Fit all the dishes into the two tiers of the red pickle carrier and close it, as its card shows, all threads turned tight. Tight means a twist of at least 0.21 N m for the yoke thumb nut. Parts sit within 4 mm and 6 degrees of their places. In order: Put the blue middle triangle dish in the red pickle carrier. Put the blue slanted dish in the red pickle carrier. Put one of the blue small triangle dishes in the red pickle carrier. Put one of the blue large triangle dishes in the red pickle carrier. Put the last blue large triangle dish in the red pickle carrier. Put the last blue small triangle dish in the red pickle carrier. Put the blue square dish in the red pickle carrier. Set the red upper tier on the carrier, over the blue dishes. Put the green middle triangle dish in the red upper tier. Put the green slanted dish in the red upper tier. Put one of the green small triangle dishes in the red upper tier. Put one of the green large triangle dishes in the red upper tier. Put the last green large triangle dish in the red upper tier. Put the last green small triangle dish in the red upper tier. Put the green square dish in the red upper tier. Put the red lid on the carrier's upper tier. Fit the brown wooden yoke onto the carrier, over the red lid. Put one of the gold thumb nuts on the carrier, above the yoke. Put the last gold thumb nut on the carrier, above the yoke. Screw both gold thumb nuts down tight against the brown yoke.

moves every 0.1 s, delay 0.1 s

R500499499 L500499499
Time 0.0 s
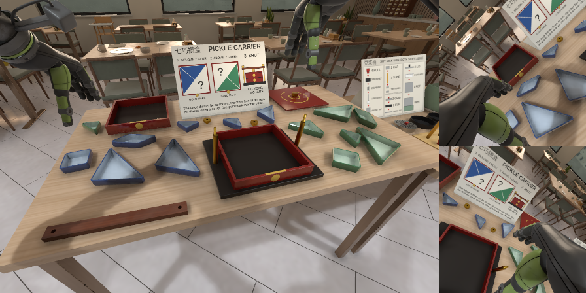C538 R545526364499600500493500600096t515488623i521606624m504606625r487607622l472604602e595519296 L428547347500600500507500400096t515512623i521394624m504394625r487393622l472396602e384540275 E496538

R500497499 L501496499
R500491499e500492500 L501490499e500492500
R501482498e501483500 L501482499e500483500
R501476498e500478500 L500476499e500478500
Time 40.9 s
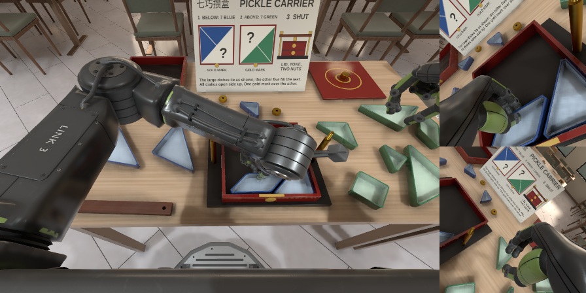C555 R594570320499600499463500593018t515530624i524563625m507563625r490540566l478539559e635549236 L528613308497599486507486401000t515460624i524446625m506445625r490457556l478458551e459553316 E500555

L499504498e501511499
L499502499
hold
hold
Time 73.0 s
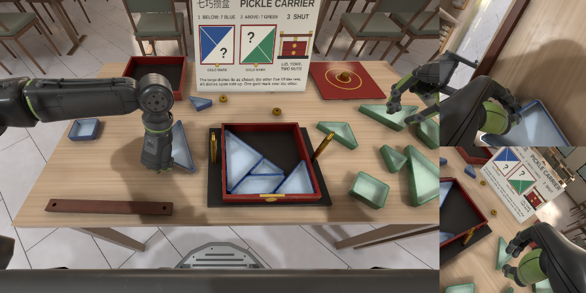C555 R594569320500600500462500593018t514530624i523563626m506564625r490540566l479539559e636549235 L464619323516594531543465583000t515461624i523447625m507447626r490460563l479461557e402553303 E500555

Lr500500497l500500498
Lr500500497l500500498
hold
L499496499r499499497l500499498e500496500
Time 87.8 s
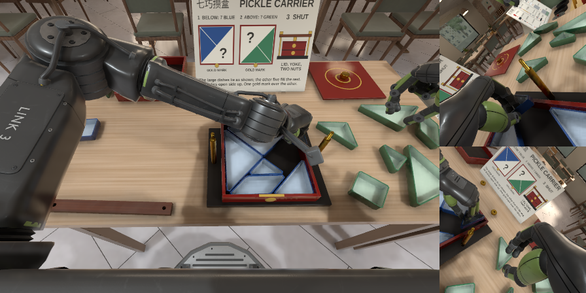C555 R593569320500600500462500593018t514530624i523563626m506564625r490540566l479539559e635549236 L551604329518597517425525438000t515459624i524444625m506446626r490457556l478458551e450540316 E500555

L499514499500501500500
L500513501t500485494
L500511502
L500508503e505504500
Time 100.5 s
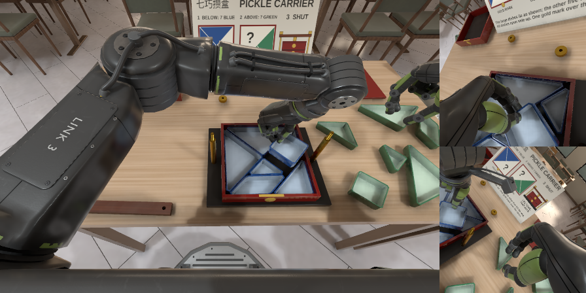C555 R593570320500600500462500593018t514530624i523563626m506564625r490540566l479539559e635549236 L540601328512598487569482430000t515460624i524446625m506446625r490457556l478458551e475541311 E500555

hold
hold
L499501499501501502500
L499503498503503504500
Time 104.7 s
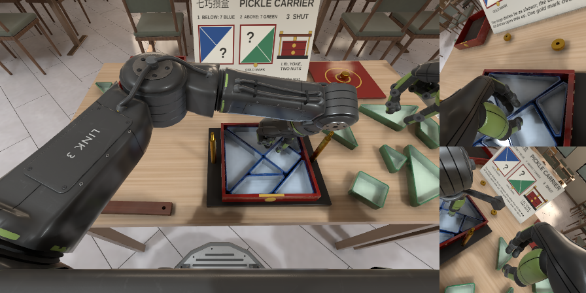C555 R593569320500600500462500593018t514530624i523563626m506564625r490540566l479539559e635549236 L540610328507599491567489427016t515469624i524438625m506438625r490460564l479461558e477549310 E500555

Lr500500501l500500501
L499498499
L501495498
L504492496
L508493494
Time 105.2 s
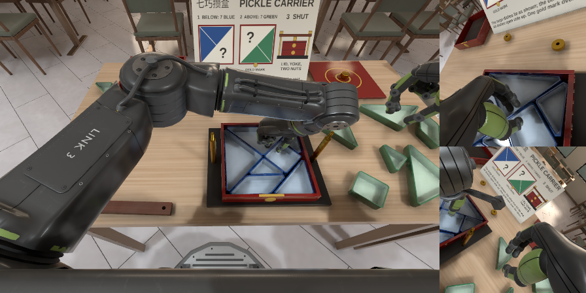C555 R593569320500600500462500593018t514530624i523563626m506564625r490540566l479539559e635549236 L540609328507599491567489427016t515469624i524438625m506438625r490460566l478461560e478549310 E500555

L512495492e513507494
L511497493500500499500e512538493
L504499496500499499500e506540495
Le503519497
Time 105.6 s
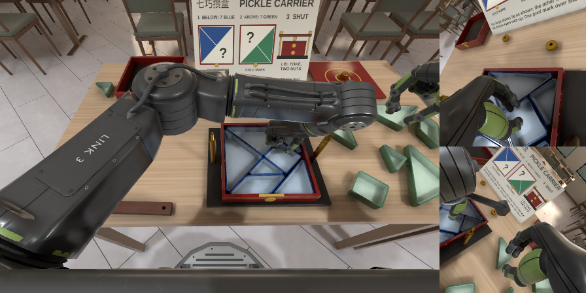C555 R593570320500600500462500593018t514530624i523563626m506564625r490540566l479539559e635549236 L545607325507599491567488427016t515469624i524438625m506438625r490460566l478461560e481556308 E500555

L498500500
hold
hold
L500499497500505500500e500493501
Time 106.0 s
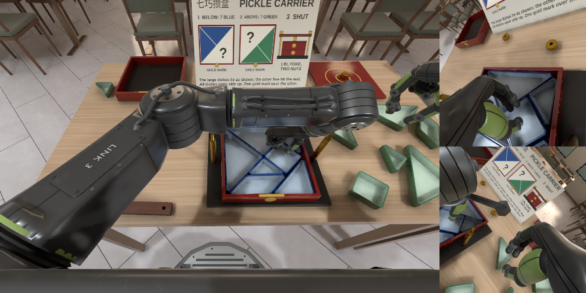C555 R593569320500600500462500593018t514530624i523563626m506564625r490540566l479539559e635549236 L545607325508599491568488428016t515469624i524438625m506438625r490460566l478461560e482560308 E500555

L501498495500511500500e497486503
L501498494500514500500e494482504
L501498493500516500500e496484503
Re500499498 L502499493500518500500e494490503
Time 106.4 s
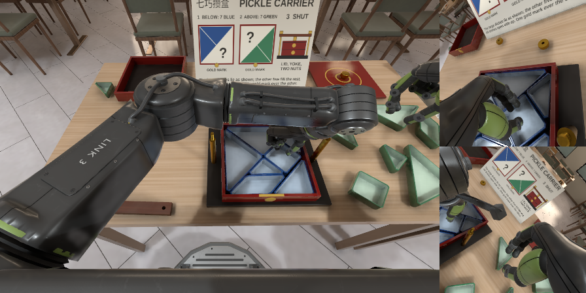C555 R593569320500600500462500593018t514530624i523563626m506564625r490540566l479539559e635549236 L545607324506599490558488419016t515469624i524438625m506438625r490460566l478461560e480555309 E500555

L502499493500518499500
L501501494500518500500
L502499494500518500500
L501501494500518500500
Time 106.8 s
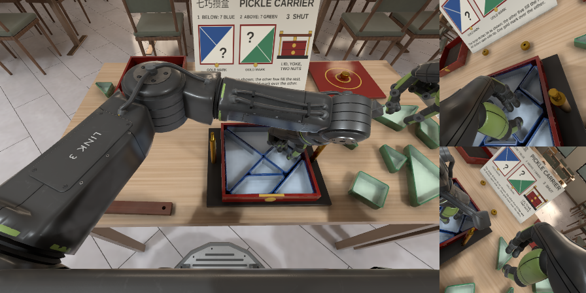C555 R593569320500600500462500593018t514530624i523563626m506564625r490540566l479539559e635549236 L547607321503599489533488406016t515469624i524438625m506438625r490460566l478461560e477552311 E500555

L501502495500518499500e492506503
L501502496500518499500e492504503
L500502496500517500500
L500502497500516500500
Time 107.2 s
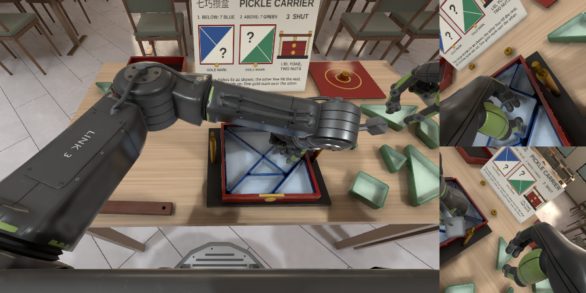C555 R593569320500600500462500593018t514530624i523563626m506564625r490540566l479539559e635549236 L547608319500599488506488401016t515469624i524438625m506438625r490460566l478461560e472553312 E500555

L500504498500515500500e492509502
L500506498500510499500e494514501
L499507499500505499500e497513500
L499508499e500510499
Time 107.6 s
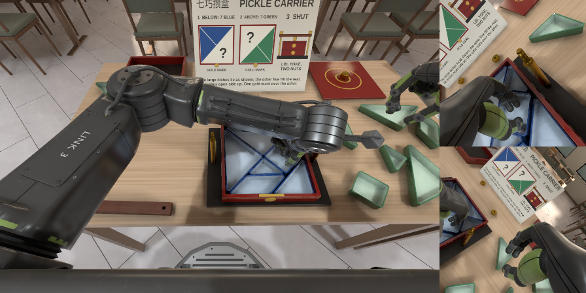C555 R593569320500600500462500593018t514530624i523563626m506564625r490540566l479539559e635549236 L548611318497599488486488402016t515469624i524438625m506438625r490460566l478461560e469556313 E500555

L499507499500501500500
L499504499
hold
L499499499
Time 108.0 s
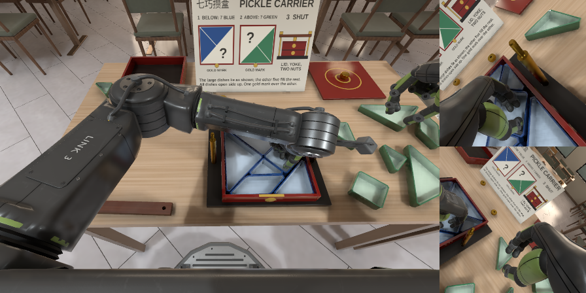C555 R593569320500600500462500593018t514530624i523563626m506564625r490540566l479539559e635549236 L548614319497599488483488402016t515469624i524438625m506438625r490460566l478461560e468559313 E500555

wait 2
L500499499
L502499499
L503499499
L503499499
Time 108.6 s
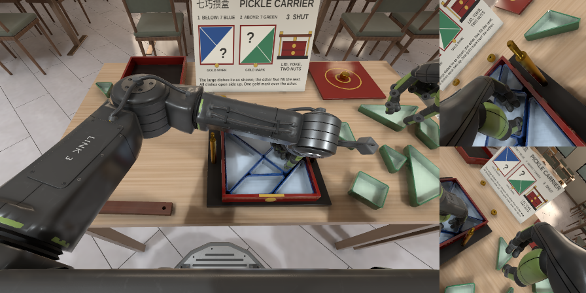C555 R593569320500600500462500593018t514530624i523563626m506564625r490540566l479539559e635549236 L549614318497599488484488402016t515469624i524438625m506438625r490460566l478461560e469559313 E500555

L502499499
L502499499
Li500499500m500501499
Lt501495499i500501500m500503499r500500499l500500499
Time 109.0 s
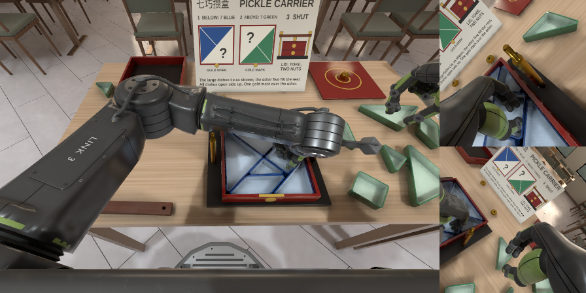C555 R593569320500600500462500593018t514530624i523563626m506564625r490540566l479539559e635549236 L550614318497599488484488402015t515468624i524438625m506438625r490460566l478461560e470559313 E500555

Lt501494499i500502500m500503499r500500497l501500497
hold
L499497499t499503501i500499501m500498501r500500502l500500501
L497490499r500500502l500500502
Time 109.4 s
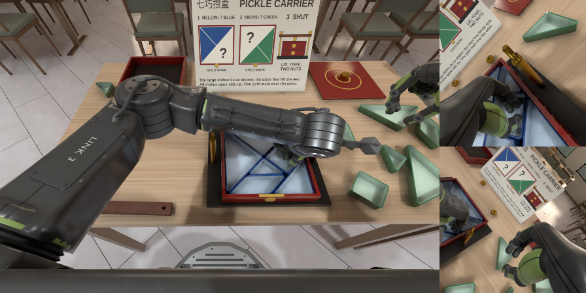C555 R593569320500600500462500593018t514530624i523563626m506564625r490540566l479539559e635549236 L550614318497599488484488402008t516463623i524440625m506441624r490460563l479461557e470559312 E500555

L494481499i500499500r500500502
L492471499
L490462500t500501500e493476504
Re500501499 L482458499500501500500e485462504
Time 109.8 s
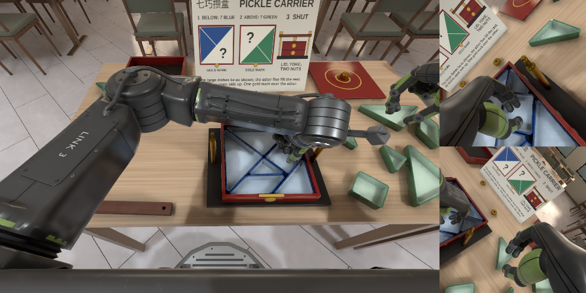C555 R593569320500600500462500593018t514530624i523563626m506564625r490540566l479539559e635549236 L548604318497599488484488402014t515468624i524438625m506439625r490460566l479461559e468556313 E500555

L472455499e476451503
L463460500501502500500e464460503
L456468499501503500500e458477502
L451472499501503499500e453485500
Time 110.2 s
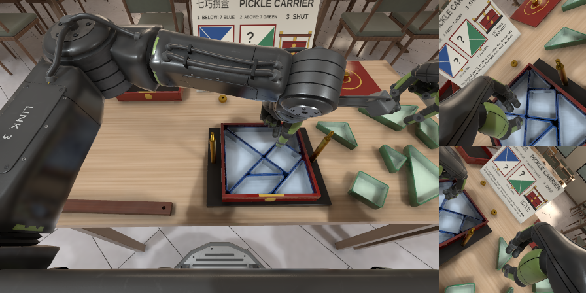C555 R593569320500600500462500593018t514530624i523563626m506564625r490540566l479539559e635549236 L534587319497599490481490402014t515468624i524438625m506439625r490460566l479461559e457539315 E500555

L448477500501502500500
L447481500501502500500
L446484499501503500500
L445487499501503500500
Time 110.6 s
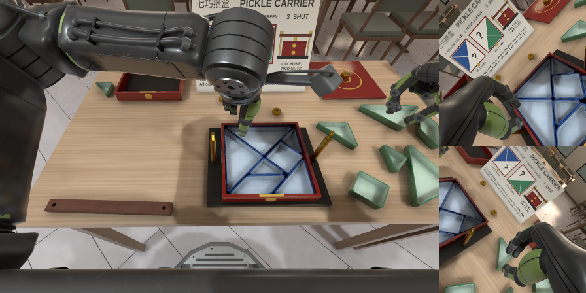C555 R593569320500600500462500593018t514530624i523563626m506564625r490540566l479539559e636549236 L513578319498600492478492403014t515468624i524438625m506439625r490460566l479461559e435534314 E500555

L445489500501502500500
L445490500501502500500
L444491499501503500500e443504469
L444492499501503500500
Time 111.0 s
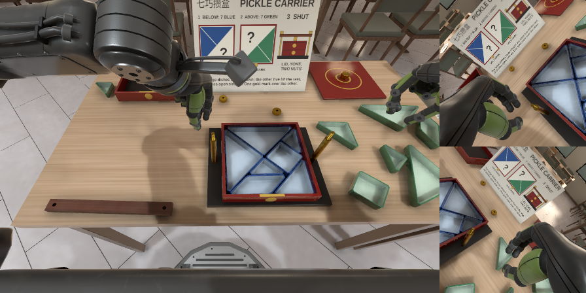C555 R594569320500600500462500593018t514530624i523563626m506564625r490540566l479539559e636549235 L489573319498600494474494404014t515468624i524438625m506439625r490460566l479461559e410535306 E500555

L445493499501503500500
L444494500501502500500
L444495500501502500500
L445495499501503500500
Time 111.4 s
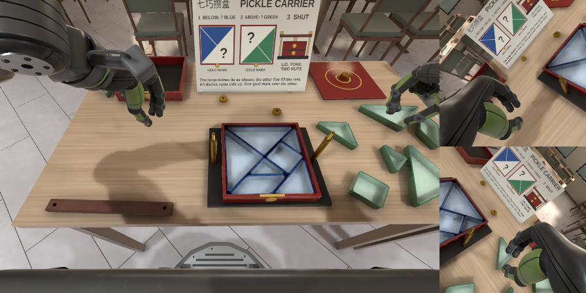C555 R594569320500600500462500593018t514530624i523563626m506564625r490540566l479539559e636549235 L465570319499600496470496405014t515468624i524438625m506439625r490460566l479461559e386540288 E500555

L445496499501503500500
L444496500501502499500
L444497501501502499500
L446497501502502500500
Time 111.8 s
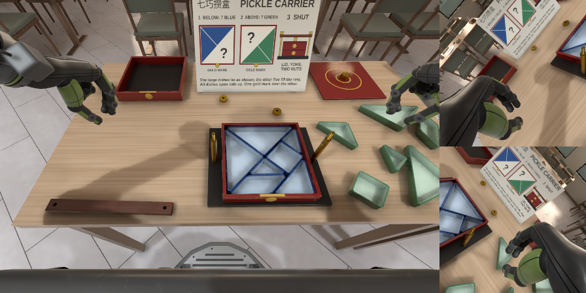C555 R594569320500600500462500593018t514530624i523563626m506564625r490540566l479539559e636549235 L440569320500600498466498406014t515468624i524438625m506439625r490460566l479461559e372546263 E500555

L447498500501502500500
L452498500501502500500
L459498500501502500500
L470499501
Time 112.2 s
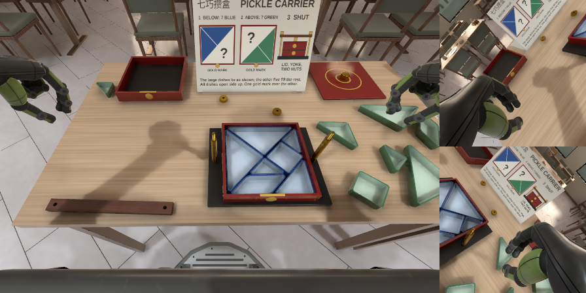C555 R594569320500600500462500593018t514530624i523563626m506564625r490540566l479539559e636549236 L419568320500600499463499407014t515468624i524438625m506439625r490460566l479461559e368548243 E500555

L478500501
L489500500
L497499500
hold
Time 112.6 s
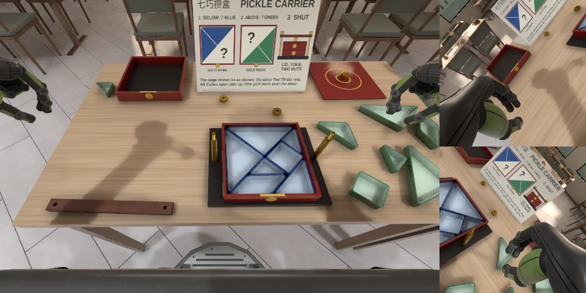C555 R594569320500600500462500593018t514530624i523563626m506564625r490540566l479539559e636549236 L411568320500600499463499407014t515468624i524438625m506439625r490460566l479461559e368548237 E500555

hold
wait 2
L500500501
L501500502
hold
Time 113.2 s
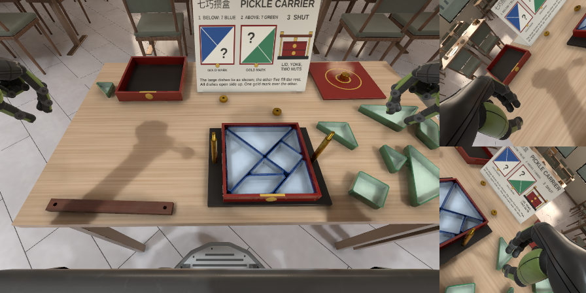C555 R594569320500600500462500593018t514530624i523563626m506564625r490540566l479539559e636549236 L411568320500600499463499407014t515468624i524438625m506439625r490460566l479461559e368548237 E500555

hold
hold
B501502496
B503507485
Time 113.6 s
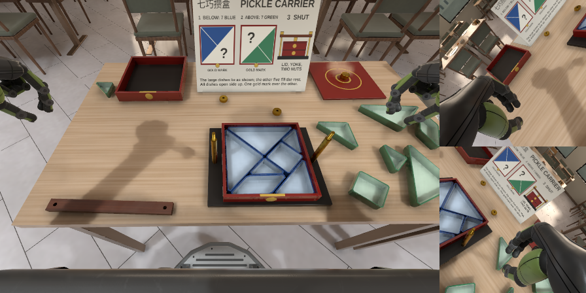C555 R594569320500600500462500593018t514530624i523563626m506564625r490540566l479539559e636549236 L411568321500600499463499407014t515468624i524438625m506439625r490460566l479461559e368548237 E500555

B506515470
B510523455
B513529443
B515532435
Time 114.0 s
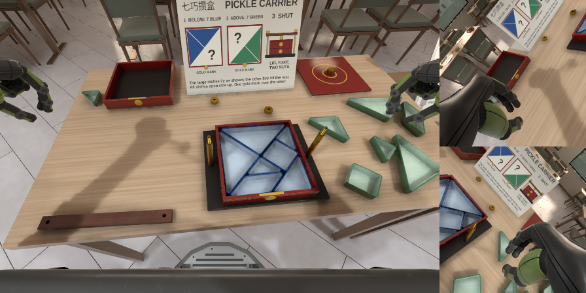C555 R593569320499600500462500593018t514530624i523563626m506564625r490540566l479539559e637549239 L411568321500600500463500407014t515468624i524438625m506439625r490460566l479461559e368548234 E500555

B516533432
B516533432
B514531436
B512527445
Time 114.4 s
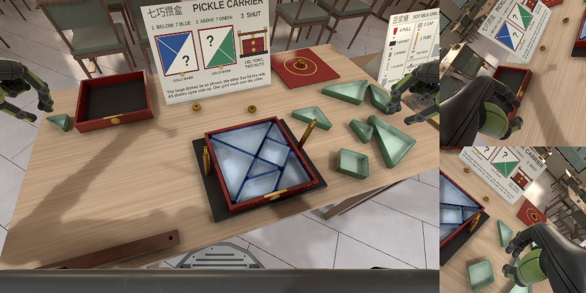C555 R594569320500600500462500593018t514530624i523563626m506564625r490540566l479539559e638549238 L411569321500600499463499407014t515468624i524438625m506439625r490460566l479461559e370548233 E500555

B510521456
L502499499501500500500 B507514471
B503507486
hold
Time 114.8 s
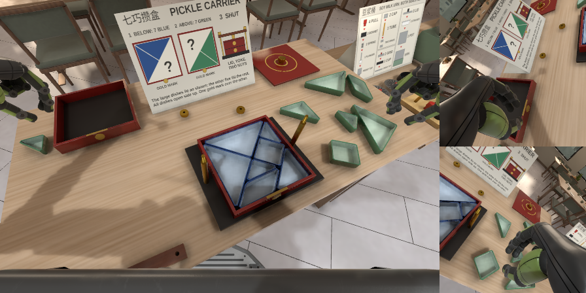C555 R594569320500600500462500593018t514530624i523563626m506564625r490540566l479539559e638549236 L412569320500600500463500407014t515468624i524438625m506439625r490460566l479461559e369548236 E500555

hold
L500498499
hold
hold
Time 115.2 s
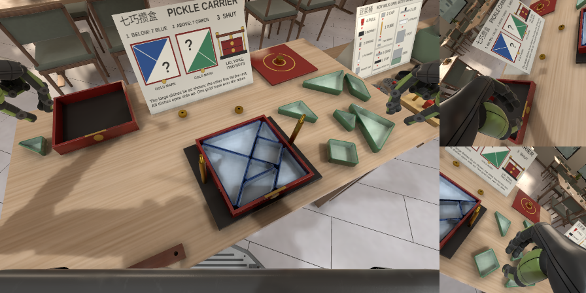C555 R594569320500600500462500593018t514530624i523563626m506564625r490540566l479539559e636549236 L411568321500600500463500407014t515468624i524438625m506439625r490460566l479461559e367548237 E500555

hold
hold
hold
R493508499500500501500t501495500i501505500m500505500 L498509503500498500500t500507500i500493500m500493500
R484516497499500502500 L494519508500496500500
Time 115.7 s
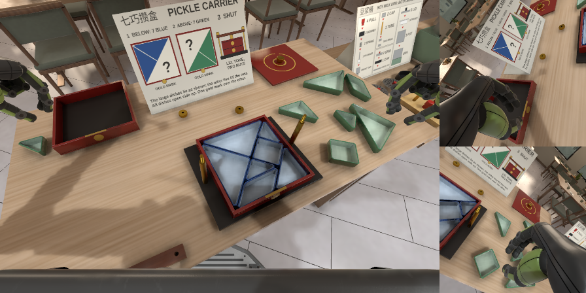C555 R594569320500600500462500593018t514530624i523563626m506564625r490540566l479539559e636549236 L411568321500600500463500407014t515468624i524438625m506439625r490460566l479461559e368548237 E500555

R472518496499500502500 L487523518500493500500t500505500
R462516497499500503500m500501500 L481521527500490500500
R454512497499499503500 L476517535500488500500
R449510498498499504500 L473514540500486500500
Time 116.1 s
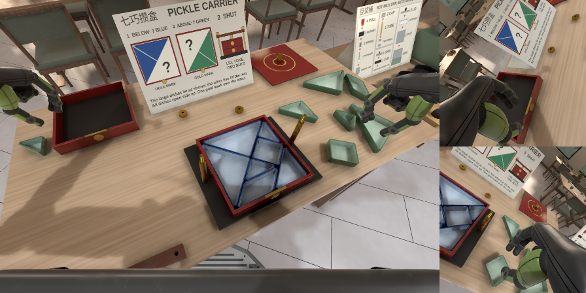C555 R582576319496600499462500593028t515526624i524568626m506569625r490540566l479539559e636549238 L406577328500600500472500404028t515474624i524432625m506432625r490460566l479461559e368549239 E500555

R448508499498500504500 L472510542501485501500
R448506500498500504500 L471508541501485501500
R447505501499499504500 L471507541500485501500
R448505502499499504500e484494550 L472507541500486501500
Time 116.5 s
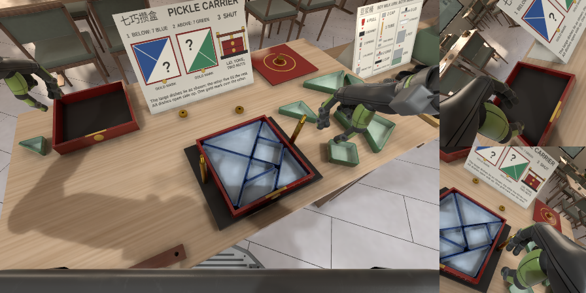C555 R559580317491599496461501592028t515525624i524568626m506569625r490540566l479539559e635548253 L394582346500600500494500400028t515475624i524431625m506432625r490460566l479461559e369550251 E500555

R448504503499500505500e479493551 L472508542501486501500
R448503504499500505500e475494551 L471508542501485501500
R448504504498500504500 L472510541501485501500e514502537
R449503506499500504500 L473512539501485501500e516500535
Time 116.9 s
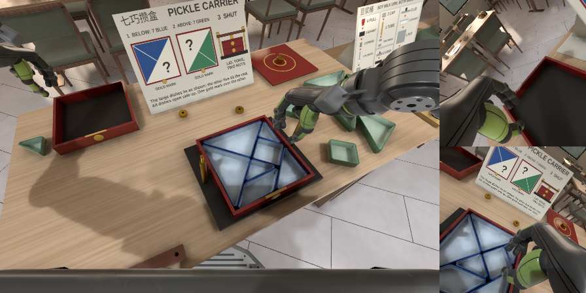C555 R536583319485599493460500592028t515525624i524568626m506569625r490540566l479539559e626546276 L381587364500600499515499401028t515475624i524431625m506432625r490460566l479461559e373552266 E500555

R449503507499500504500 L474516537501486501500
R449503507499500504500 L477519533501487501500
R450502508499499505500 L483523525501490501500
R450503509499499505500 L488524517501493501500
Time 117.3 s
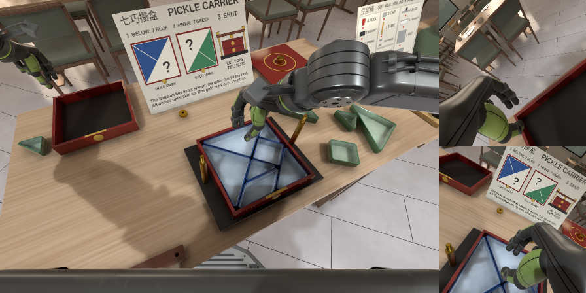C555 R515584321480598491460501592028t515525624i524568626m506569625r490540566l479539559e609545297 L371593379500600499533499406028t515475624i524431625m506432625r490460566l479461559e382553281 E500555

R450503510499500504500 L494521509501496501500
R450503511499500504500e454504524 L498516503501498501500
R450504512499500505500e457503519 L500508500
R451504514499500505500 Le502502503
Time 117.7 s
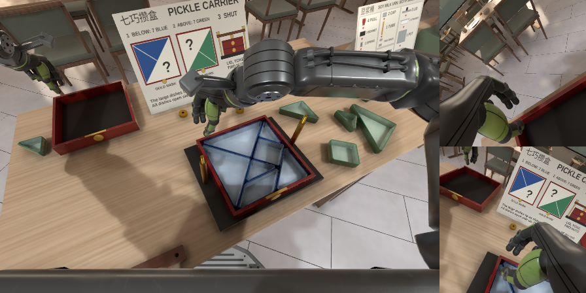C555 R489586326474596488459501591028t515525624i524568626m506569625r490540566l479539559e590547309 L367604385500600500542500409028t515475624i524431625m506432625r490460566l479461559e386557287 E500555

R452504515499500504500
R452504517499499504500
R452508518499499504500
R452506518499500505500
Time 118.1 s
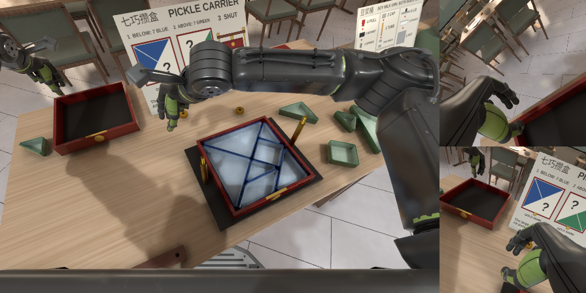C555 R467589333468594485458501591028t515525624i524568626m506569625r490540566l479539559e570550315 L367606386500600500542500409028t515475624i524431625m506432625r490460566l479461559e387558287 E500555

R453507519499500505500 L501498498
R454510520499500505500
R456513522499500505500
R459515522500500504500
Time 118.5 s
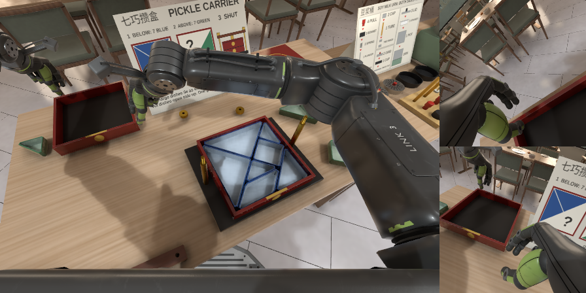C555 R445593341463591482458501591028t515525624i524568626m506569625r490540566l479539559e551555315 L367606385500600500542500409028t515475624i524431625m506432625r490460566l479461559e387558287 E500555

R466518519500500504500
R475520515500500503500
R486519511
R494516506501501502500e489507495
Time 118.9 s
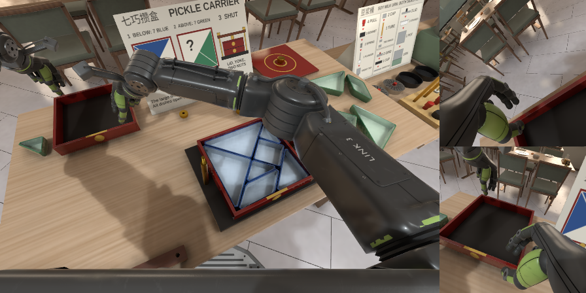C555 R429601349459589479457501590028t515525624i524568626m506569625r490540566l479539559e534561311 L367606385500600500542500409028t515475624i524431625m506432625r490460566l479461559e387558287 E500555

R500509502
hold
R502498500500500500500
hold
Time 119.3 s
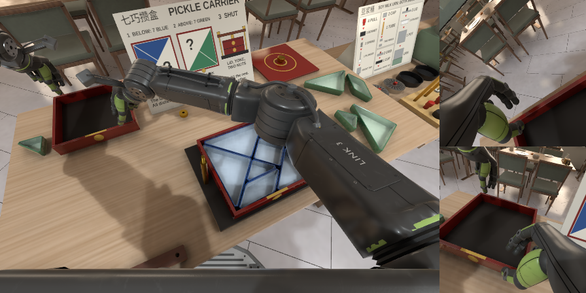C555 R427605351457588480458500591028t515525624i524568626m506569625r490540566l479539559e531562310 L367605385500600500542500409028t515475624i524431625m506432625r490460566l479461559e387558287 E500555

hold
hold
hold
R502499498 L502498498
R503499498 L503497498
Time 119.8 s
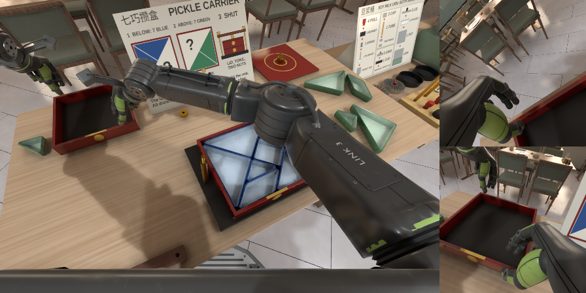C555 R427605351457588480458500591028t515525624i524568626m506569625r490540566l479539559e531562310 L367605385500600500542500409028t515475624i524431625m506432625r490460566l479461559e387558287 E500555

hold
R502498499 L501498498
L501498498
hold
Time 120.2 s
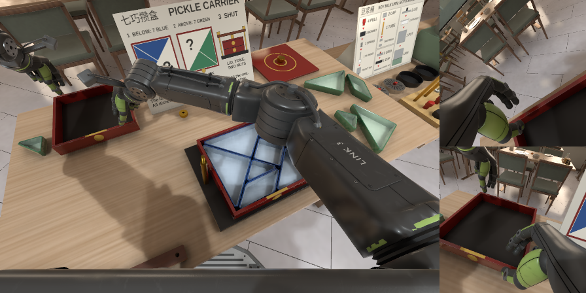C555 R427605351457588480458500591028t515525624i524568626m506569625r490540566l479539559e532563311 L367605385500600500542500409028t515475624i524431625m506432625r490460566l479461559e386558286 E500555

R501501498 L501501499
R502507496 L501508498500499500500
R502512495 L501514498
R501514497499500501500 L500516498
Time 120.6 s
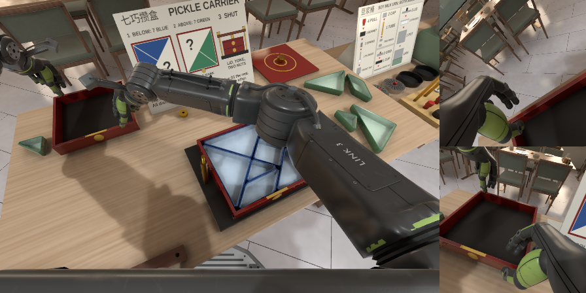C555 R428608350457588480458500591028t515525624i524568626m506569625r490540566l479539559e532563311 L367608385500600500543500410028t515475624i524431625m506432625r490460566l479461559e387559286 E500555

R501514498 L501516499
R501511499500500500500 L501513499
R501507499 L501508499500500500500
R501503498
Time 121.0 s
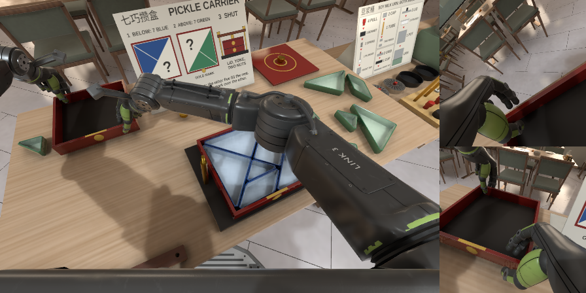C555 R428614350457588479458501591028t515525624i524568626m506569625r490540566l479539559e532567310 L367615385500600500543500410028t515475624i524431625m506432625r490460566l479461559e387562286 E500555

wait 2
L501498498
hold
Rt500506500i500494500m500495500 Lt500495500i500504500m500505500
hold
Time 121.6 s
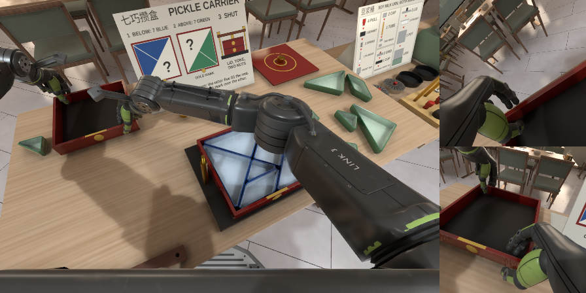C555 R428614350457588479458501591028t515525624i524568626m506569625r490540566l479539559e532568309 L367615385500600500543500410028t515475624i524431625m506432625r490460566l479461559e387562287 E500555

Ri500493500m500495500 Lt500495500i500504500m500505500
Rt500504500i500493500m500495500 Lt500496500i500504500m500505500
Rt500504500i500493500m500495500 Lt500497500i500504500m500505500
Rt500504500i499493500m500495500 Lt500496500i500505500m500505500
